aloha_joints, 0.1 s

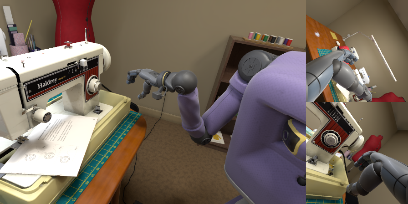R joints 22 13 9 142 -49 -101 29, 422 -477 171, 19 -53 -82, 28 -78 57, 52, tips 17 6 105, 26 74 107, 7 74 107. L joints 75 29 -19 124 63 -64 124, 514 90 487, 5 -98 17, -98 -1 22, 83, tips 17 11 104, 26 -92 107, 7 -92 107. Torso joints 217. Camera 683 62 447, -47 -74 -47, -87 47 14
[1.304, 0.503, -0.329, 2.159, 1.094, -1.125, 2.162, 1.00, 0.017, 0.011, 0.104, 0.026, -0.092, 0.107, 0.007, -0.092, 0.107, 0.385, 0.223, 0.156, 2.471, -0.856, -1.770, 0.504, 0.62, 0.017, 0.006, 0.105, 0.026, 0.074, 0.107, 0.007, 0.074, 0.107, 0.217]

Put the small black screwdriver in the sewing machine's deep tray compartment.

[1.304, 0.503, -0.329, 2.159, 1.093, -1.125, 2.162, 1.00, 0.017, 0.011, 0.104, 0.026, -0.092, 0.107, 0.007, -0.092, 0.107, 0.388, 0.222, 0.144, 2.490, -0.867, -1.781, 0.486, 0.64, 0.017, 0.007, 0.105, 0.026, 0.074, 0.107, 0.007, 0.074, 0.107, 0.217]
